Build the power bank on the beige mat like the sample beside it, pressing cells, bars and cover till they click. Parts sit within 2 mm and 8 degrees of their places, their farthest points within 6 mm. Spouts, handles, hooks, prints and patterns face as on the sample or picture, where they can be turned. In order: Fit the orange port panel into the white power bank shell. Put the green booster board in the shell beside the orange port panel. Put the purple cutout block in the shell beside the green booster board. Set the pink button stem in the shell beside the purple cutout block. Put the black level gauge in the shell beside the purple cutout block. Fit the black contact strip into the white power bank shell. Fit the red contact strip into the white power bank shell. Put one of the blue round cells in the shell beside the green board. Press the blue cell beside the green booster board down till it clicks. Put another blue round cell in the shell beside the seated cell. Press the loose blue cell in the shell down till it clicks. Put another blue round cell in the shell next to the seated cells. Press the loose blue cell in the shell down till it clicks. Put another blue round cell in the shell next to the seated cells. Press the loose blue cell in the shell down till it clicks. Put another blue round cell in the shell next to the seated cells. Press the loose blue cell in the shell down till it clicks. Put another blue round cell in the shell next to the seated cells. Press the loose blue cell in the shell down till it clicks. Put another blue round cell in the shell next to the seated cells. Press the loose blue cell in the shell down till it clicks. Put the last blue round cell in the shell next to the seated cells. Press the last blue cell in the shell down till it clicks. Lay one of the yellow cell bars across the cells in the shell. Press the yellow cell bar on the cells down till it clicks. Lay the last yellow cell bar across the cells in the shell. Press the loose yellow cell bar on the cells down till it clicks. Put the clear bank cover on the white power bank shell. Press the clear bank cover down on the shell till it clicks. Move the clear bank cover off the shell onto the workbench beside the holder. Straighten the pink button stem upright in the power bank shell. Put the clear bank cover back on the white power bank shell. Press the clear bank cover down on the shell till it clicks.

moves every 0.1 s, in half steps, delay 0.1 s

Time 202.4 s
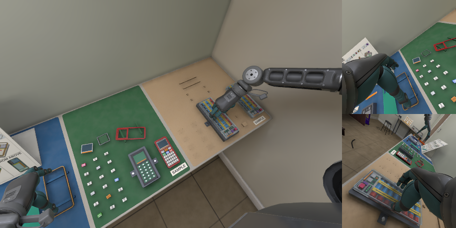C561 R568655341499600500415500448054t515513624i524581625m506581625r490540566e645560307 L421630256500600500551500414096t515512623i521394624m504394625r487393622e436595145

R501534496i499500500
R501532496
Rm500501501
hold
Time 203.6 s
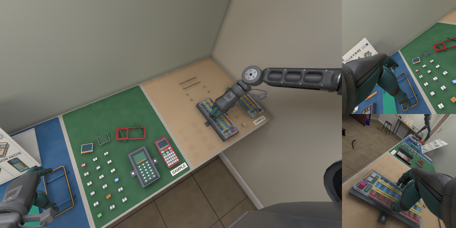C561 R569656341499600500415499448054t516513624i524581626m506581625r490540566e645561307 L421630256500600500551500414096t515512623i521394624m504394625r487393622e436595145

R501474496t495495500i497504500m500506501
R499442497t499497500m500505501
R501420503t502500500i501501500m500500499
R503416499t503501500i502499500m500498499
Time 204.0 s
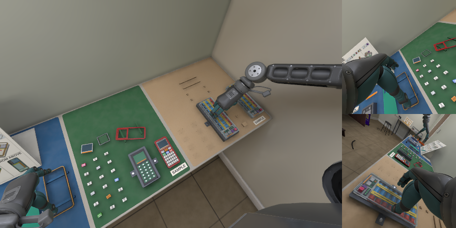C561 R569645341499600501415500448063t513508624i521585626m506587626r490540566e647553306 L421630256500600500551500414096t515512623i521394624m504394625r487393622e436595145

R504420489
R513446477
R519474471
R513494477
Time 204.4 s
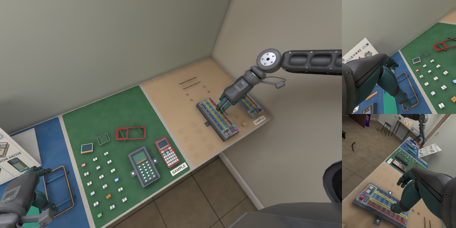C561 R571633337500600501415500448061t515509624i523584626m506585625r490540566e650541303 L421630256500600500551500414096t515512623i521394624m504394625r487393622e436595145

R503500491
hold
hold
R491518518t500503500i500497500m500496500
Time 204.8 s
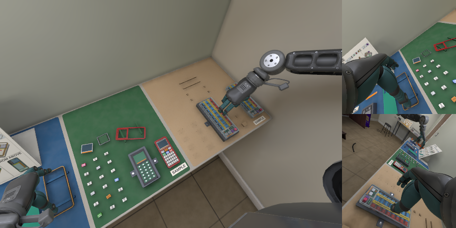C561 R572633335499600501415500448061t515509624i523584626m506585625r490540566e650540302 L421630256500600500551500414096t515512623i521394624m504394625r487393622e436595145

R484540532t501510500r500500499
R484564526t500503500m500497500r499500500
R491578512t501513499i500494499m500494499r500500499
R499578502t500497500i501500500m501500500r500500501
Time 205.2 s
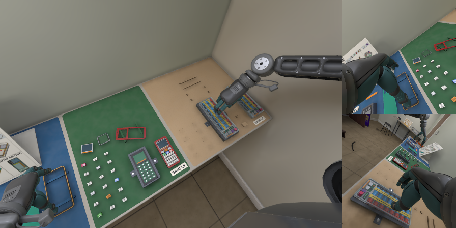C561 R569645340499600500415499448049t515516624i523580626m506580625r490540566e647553306 L421630256500600500551500414096t515512623i521394624m504394625r487393622e436595145

R502568501m500501500
R502548501i500503500
R500530500
R500520500r500500499
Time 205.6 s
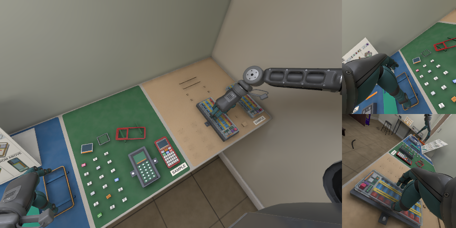C561 R569655341499600500415499448053t516513624i524581625m506581625r490540567e645560307 L421630256500600500551500414096t515512623i521394624m504394625r487393622e436595145

R500526500501498498500e491512507
R501532498t499499500
R501536498t498499500m500500501
R503538497
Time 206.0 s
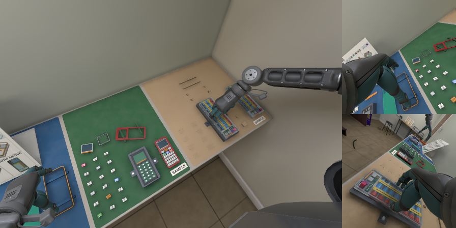C561 R569656341500600500415500447054t517513624i525582625m507581624r490540566e644560308 L421630256500600500551500414096t515512623i521394624m504394625r487393622e436595145

Rt496499501
Ri498499501
Rt495499501m499501502
R503538497502502501500
R501528496t494498500i497499501
R501514496
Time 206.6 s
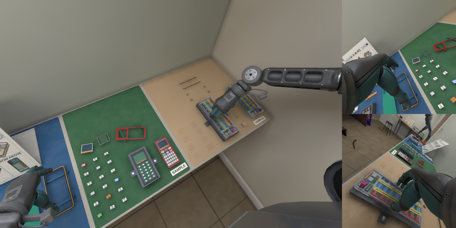C561 R569656341500600500415500447053t517513624i525582625m506581625r490540566e645560307 L421630256500600500551500414096t515512623i521394624m504394625r487393622e436595145

R501500498t494497500
R500486500t495498500i498499500
R500482500t501500500
R502486501t503501500i501500500
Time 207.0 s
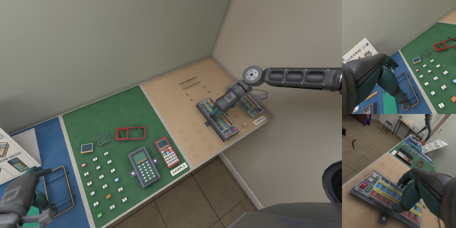C561 R569654341499600501415500448055t511511624i522581626m506582626r490540566e645558307 L421630256500600500551500414096t515512623i521394624m504394625r487393622e436595145

R500496500t504501500m501499499
Ri502501500
hold
R500504500
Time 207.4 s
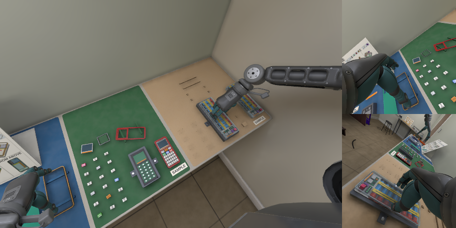C561 R569653341500600501415500448054t515512624i524581626m507581625r490540566e646558307 L421630256500600500551500414096t515512623i521394624m504394625r487393622e436595145

R497510501500504500500
R497514501
R500512500
R500508500
